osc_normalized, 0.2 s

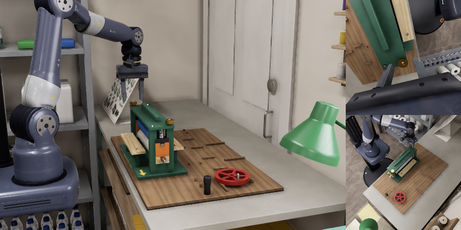R 407 238 1094, -1 0 -100, -100 -1 1, 53. Base. Camera 111 -1284 1415, 28 93 -25, 96 -29 -1

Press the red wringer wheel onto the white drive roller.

[0.075, -0.138, 0.111, -0.083, 0.010, 0.312, -0.68, 0.000, 0.000, 0.000]
